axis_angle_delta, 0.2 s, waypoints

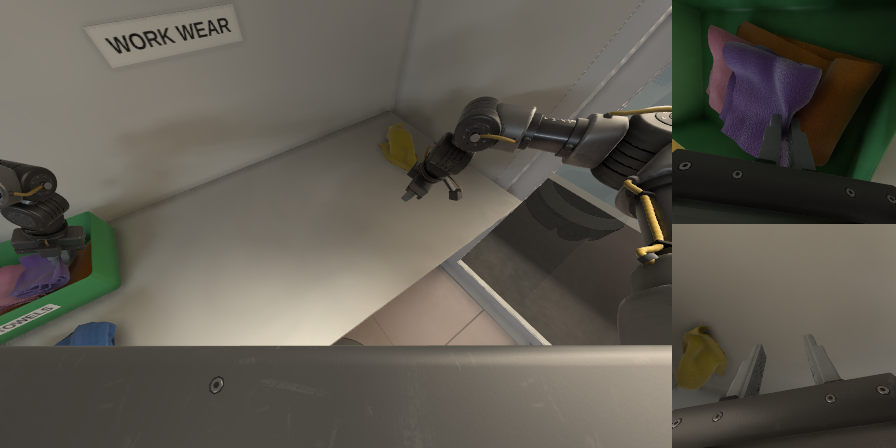R 596 -232 146, 32 12 -94, -79 59 -20, 46. L 392 775 86, -21 47 -86, 41 -75 -51, 8. Base. Head 0 56. Camera 121 0 667, 56 0 -83, 0 -100 0

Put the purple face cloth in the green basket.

right position: 0.0 -0.1 0.0
left position: 0.7 -1.4 0.3; rotation: 0.43 0.87 -0.26 0.1; gripper: 0.5
base: 0.0 0.0 0.0
